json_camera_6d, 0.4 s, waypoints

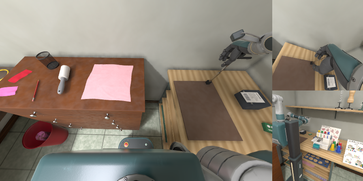R 445 -148 461, 5 46 89, 34 -84 41, 28, tips 15 25 124, 24 69 125, 6 69 125, -10 40 66, -21 39 60. Base. Head 0 59. Camera 620, 0 -52 -86
{"arm": {"position": [0.445, -0.148, 0.461], "rotation": [-0.937, -0.283, 0.202, 0.344, -0.844, 0.412], "gripper": 0.028, "thumb": [0.015, 0.025, 0.124], "index": [0.024, 0.069, 0.125], "middle": [0.006, 0.069, 0.125], "ring": [-0.010, 0.040, 0.066], "little": [-0.021, 0.039, 0.060]}, "base": [0.000, 0.000, 0.000], "head": [-0.001, 1.027]}

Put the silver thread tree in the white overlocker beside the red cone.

{"arm": {"position": [0.587, -0.211, 0.496], "rotation": [-1.000, -0.003, 0.007, 0.006, -0.857, 0.516], "gripper": 0.028, "thumb": [0.015, 0.025, 0.124], "index": [0.024, 0.069, 0.125], "middle": [0.006, 0.069, 0.125], "ring": [-0.010, 0.040, 0.065], "little": [-0.022, 0.040, 0.059]}, "base": [0.000, 0.000, 0.000], "head": [-0.001, 1.027]}
